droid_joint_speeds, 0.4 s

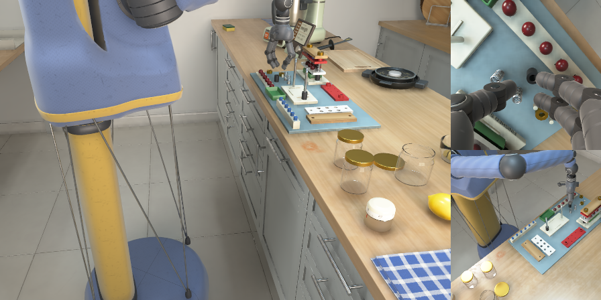R joints 107 1 -114 91 -66 16 64, 734 169 1017, 0 -1 -100, -43 90 -1, 23, tips 0 -23 177, 15 22 178, -15 22 178. Torso joints 776. Base. Camera -199 -1279 1518, 36 80 -48, 91 -42 0

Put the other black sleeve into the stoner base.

[-0.06, -0.04, -0.03, -0.02, 0.04, -0.06, 0.02, 0.85, 0.000, 0.000, 0.000, 0.000, 0.000, 0.000, 0.000, 0.000, 0.000, -0.002, 0.000, 0.000, 0.000]
